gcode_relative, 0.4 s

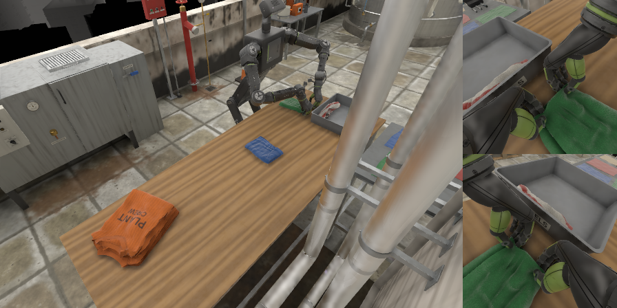R 426 -33 21, -38 21 -90, 90 29 -31, 1, tips 17 44 120, 21 60 124, 4 59 124, -13 58 121, -28 60 110. L 429 56 25, -41 -17 -90, -86 39 32, 1, tips 16 -43 121, 20 -59 124, 4 -59 124, -12 -58 122, -28 -60 110. Base. Camera 1132 -1570 1113, -50 53 -68, 74 67 -4

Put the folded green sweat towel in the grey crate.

T1 G91 G1 X-1.4 Y-0.2 Z0.6 A-0.2 B0.6 C0.0 S0.0
T1 M100 (thumb) -1.3 -3.8 3.3
T1 M100 (index) 0.3 1.8 1.5
T1 M100 (ring) 0.0 -2.2 0.0
T1 M100 (little) -0.1 -2.0 0.0
T2 G91 G1 X-1.5 Y-0.3 Z0.0 A0.0 B0.4 C0.0 S0.0
T2 M100 (thumb) -0.1 -3.0 -1.2
T2 M100 (index) 0.4 2.7 -0.7
T2 M100 (middle) 0.3 3.1 -1.1
T2 M100 (ring) -0.1 3.0 0.2
T2 M100 (little) 0.0 2.2 0.0
